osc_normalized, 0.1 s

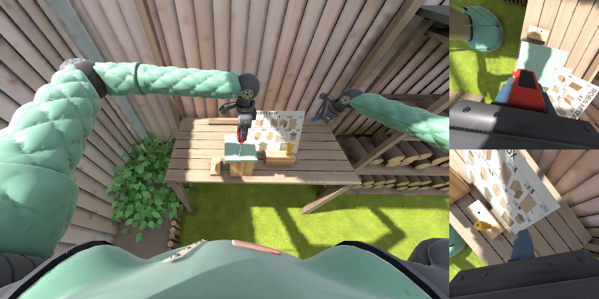R 803 -517 1064, 36 24 -90, 86 -45 22, 0. L 608 -84 1166, 0 -2 -100, 100 -1 0, 42. Base. Head 0 52. Camera 141 -6 1642, 61 0 -79, 0 -100 0

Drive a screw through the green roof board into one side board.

[0.000, 0.000, 0.000, 0.000, 0.000, 0.000, 1.00, 0.002, -0.001, -0.016, 0.000, 0.000, 0.000, 0.40, 0.000, 0.000, 0.000, 0.000, 0.000]
